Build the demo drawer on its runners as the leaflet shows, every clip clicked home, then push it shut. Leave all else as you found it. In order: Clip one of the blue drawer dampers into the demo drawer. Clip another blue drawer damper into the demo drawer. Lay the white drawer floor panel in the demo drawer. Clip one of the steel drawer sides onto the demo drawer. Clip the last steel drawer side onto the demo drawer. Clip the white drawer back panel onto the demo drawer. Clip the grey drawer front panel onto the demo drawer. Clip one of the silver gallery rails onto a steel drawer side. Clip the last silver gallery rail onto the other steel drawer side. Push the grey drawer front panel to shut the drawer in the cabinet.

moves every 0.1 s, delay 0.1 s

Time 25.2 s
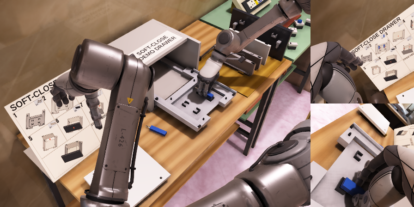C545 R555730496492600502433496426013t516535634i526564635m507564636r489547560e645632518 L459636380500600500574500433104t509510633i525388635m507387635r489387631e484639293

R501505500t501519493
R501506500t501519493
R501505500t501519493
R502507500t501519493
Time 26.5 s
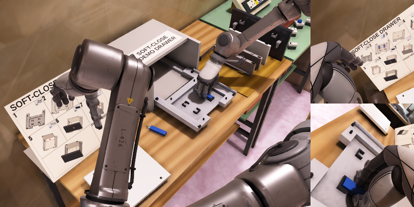C545 R555732496492600502433496426013t516535634i526564636m507564636r489547560e644634518 L459636380500600500574500433104t509510633i525388635m507387635r489387631e484639293

R502499501t500500499i501500500m501500500
Rt500499500i501500500m500500499
Rt500499500i500500499m500500499
Rt500499500i499501500m499501500
Rt500498500i499502500m500502500
Rt499496500i500506500m500505500r500499502
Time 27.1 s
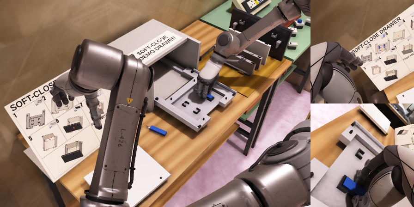C545 R556732496492600502433496426017t516533634i526567636m507566636r489547560e645634518 L458636380500600500574500433104t509510633i525388635m507387635r489387631e484639293

Rt500499500i500503499m500504499r500498505
R501492499t500497500i500504500m500505500r500499505
R500483499t499496500i500504500m500505500r500499506
R496473495t499497500r500499505
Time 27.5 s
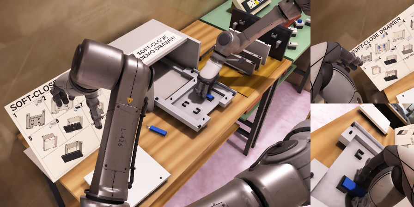C545 R556731496492600502433496426026t515530634i526571635m507572635r489545565e645634518 L459636380500600500574500433104t509510633i525388635m507387635r489387631e484639293

R490468489500499500500r500498504
R478473479500498499500r500499503
R466484470500497498500
R458494464499496498500
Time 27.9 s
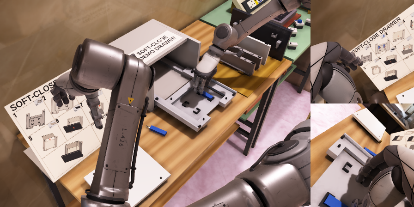C545 R549720490492600502435496424031t515527634i526574635m507575635r489543571e642625518 L459636380500600500575500433104t509510633i525388635m507387635r489387631e484639293

R456497462499496498500
R457498461500497498500
R458497461500497498500
R458498461500497499500
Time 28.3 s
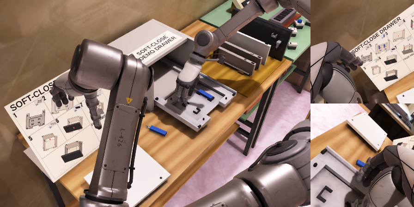C545 R529719473497600501439499421031t515527634i526574635m507575635r489544571e615624512 L458636380500600500574500433104t509510633i525388635m507387635r489387631e484639293

R457498461499496499500
R458499462500496499500
R459501463500497499500
R466509469500498499500
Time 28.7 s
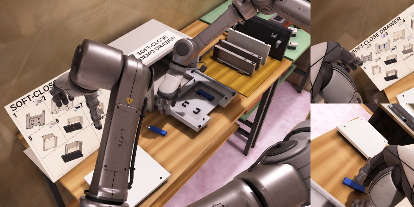C545 R513719459499600500443500418031t515527634i526574635m507575635r489544571e600625505 L458636380500600500575500433104t509510633i525388635m507387635r489387631e484639293

R476520477500498500500
R488525488
R496523496
R501514500500500501500
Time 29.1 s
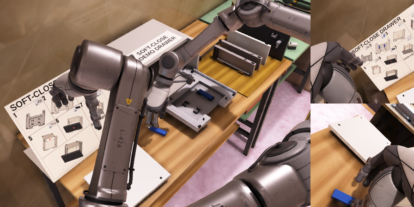C545 R504727451500600500445500417031t515527634i526574635m507575635r489544571e587632496 L458636380500600500574500433104t509510633i525388635m507387635r489387631e484639293

R502506500
R501500500500500500500
R501499500
hold
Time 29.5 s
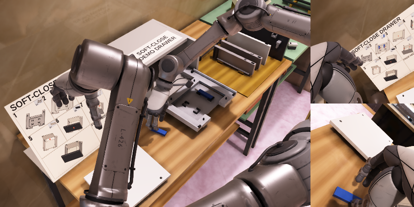C545 R504730451500600500445500417031t515527634i526574635m507575635r489544571e586636495 L458636380500600500574500433104t509510633i525388635m507387635r489387631e484639293

hold
R502504501
R502510501
R501516500
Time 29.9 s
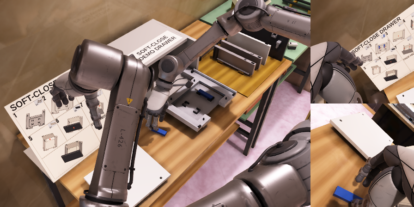C545 R504732451500600500445500417031t515527634i526574635m507575635r489544571e586637495 L458636380500600500574500433104t509510633i525388635m507387635r489387631e484639293

R501518500m500499500
R501518499t500503500i499497500m500496500
R502516500t501504500i499496500m500495500
R502509500i500496500m500495500
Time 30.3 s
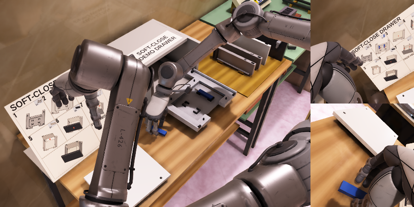C545 R504738451500600500445500417028t515529634i526573635m507572635r489544571e586642494 L458636380500600500574500433104t509510633i525388635m507387635r489387631e484639293

R502503500t500503500i500496500m500495500
Rt500503500i500496500m500495500
Ri500496500m500495500
Rt500503500i500496500m500494500
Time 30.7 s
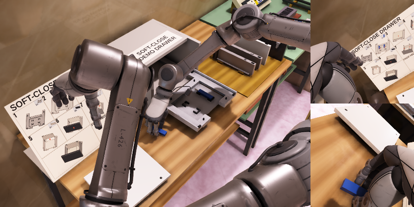C545 R504740451500600500445500417018t516532634i525567635m507566636r489544571e586645493 L458636380500600500574500433104t509510633i525388635m507387635r489387631e484639293

Rt500499500i500496500m500499499
Ri500495500
Rt500499500i500495500
Rt500505499i500499499m499497499
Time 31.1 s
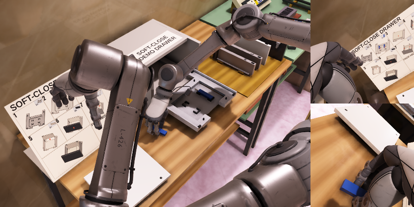C545 R504740451500600500445500417017t515531634i526563636m507565635r489544571e586645493 L458636380500600500574500433104t509510633i525388635m507387635r489387631e484639293

Rt501514497i499497498m499494498r500500498
Rt502521494i498494497m499491497r500500497
Rt502520494i498491497r500500497
Rt502519494i498490497m500490496r500500497
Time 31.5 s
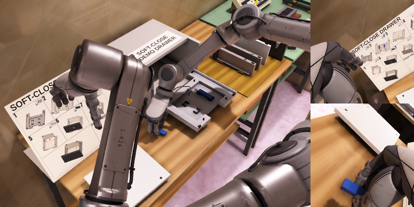C545 R504740451500600500445500417013t516534634i525563635m506563635r489544568e586645493 L458636380500600500574500433104t509510633i525388635m507387635r489387631e484639293

Rt501518494r500500497
Rt501519494r500500497
Rt501519494r500501497
R501494500t501519494r500501497
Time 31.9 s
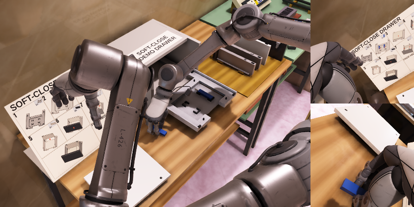C545 R504740451500600500445500417013t516534634i525563635m507563635r489544565e586645493 L458636380500600500574500433104t509510633i525388635m507387635r489387631e484639293

R501486500t501519494r500501497
R502474501t501519494
R504464502t501519494r500501498
R511461507500501500500t501519494
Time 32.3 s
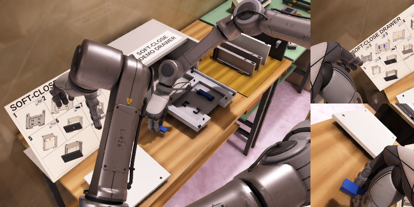C545 R504733452500600500445500417013t516534634i525562635m507563635r489545561e586640494 L458636380500600500574500433104t509510633i525388635m507387635r489387631e484639293

R521464514500503500500t501519494r500502499
R532474524499504500500t501519494
R541484530499505500500t501519494
R546492534499505499500t501519494
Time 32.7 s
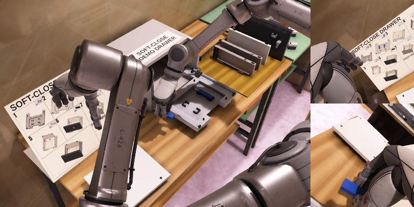C545 R513721458499600500441500419013t516534634i525562635m507563635r489547560e594627502 L458636380500600500574500433104t509510633i525388635m507387635r489387631e484639293

R546494534500505499500t501519494
R544497533500505499500t501519494
R541502530500505500500t501519494
R533511523500504500500t501519494
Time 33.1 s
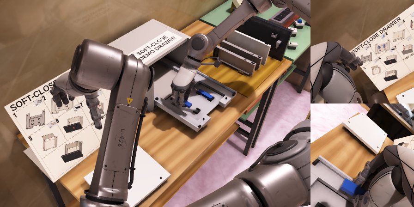C545 R531719472500600500435500424013t516534634i525562635m507563635r489547560e613622511 L459636380500600500574500433104t509510633i525388635m507387635r489387631e484639293

R522519515t501519494i499491497
R510522507500501499500t501519494
R504520503t501519494
R501513500t501519494
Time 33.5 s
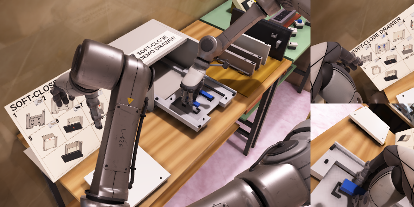C545 R538726478500600500433500426013t516534634i526562635m507563635r489547560e622626514 L459636380500600500575500433104t509510633i525388635m507387635r489387631e484639292

Rt501519494
Rt501519494
Rt501519494
Rt501519494
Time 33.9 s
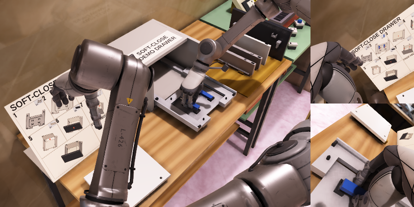C545 R538729477500600500433500426013t516534634i526562635m507563635r489547560e621629514 L459636380500600500574500433104t509510633i525388635m507387635r489387631e484639292

R501501500499502500500t501519494
R501503500499504501500t501519494
R501504500499504501500t501519494
R502505499t501519494
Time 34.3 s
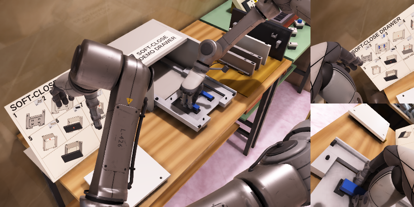C545 R538730478499600499430499429013t516534634i526562635m507563635r489547560e622630515 L458636380500600500574500433104t509510633i525388635m507387635r489387631e484639293

R501505499t501519494
R501505500t501519494
R501505500t501519494
R501505500t501519494
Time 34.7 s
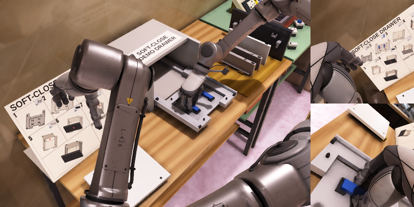C545 R538732477499600499430499429013t516534634i526562635m507563635r489547560e622632515 L458636380500600500574500433104t509510633i525388635m507387635r489387631e484639293

R501506500t501519494
R501507501t501519494i498492497
R501500500t501519494
Rt501519494
